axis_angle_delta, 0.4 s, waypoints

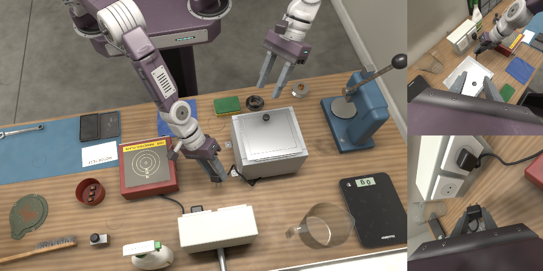R 578 124 100, 46 35 -81, -42 -72 -55, 35. L 429 293 312, 43 -38 -82, -85 -48 -23, 46. Camera 898 77 1016, -45 2 -89, 15 99 -5

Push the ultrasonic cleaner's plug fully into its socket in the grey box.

right position: 4.6 1.6 0.7; rotation: -0.73 -0.56 0.38 40.5; gripper: 0.0
left position: 0.0 0.0 0.0
